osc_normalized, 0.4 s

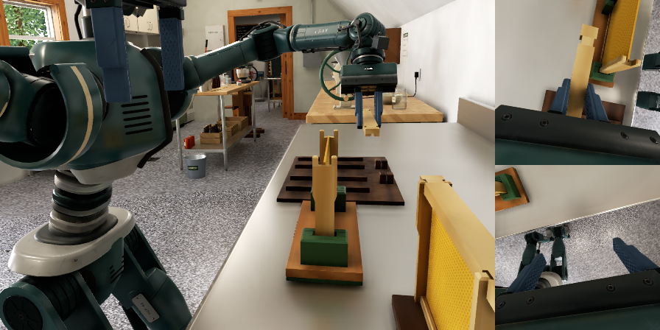R 298 -353 1206, -1 0 -100, -1 -100 0, 110. L 536 144 1088, 1 -49 -87, -100 0 -1, 24. Base. Camera 478 -732 1224, -22 94 -25, 98 21 -4

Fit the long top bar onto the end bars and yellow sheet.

[0.000, 0.000, 0.000, 0.000, 0.000, 0.000, -1.00, -0.127, -0.538, 0.200, 0.000, 0.000, 0.000, 0.74, 0.000, 0.000, 0.000]
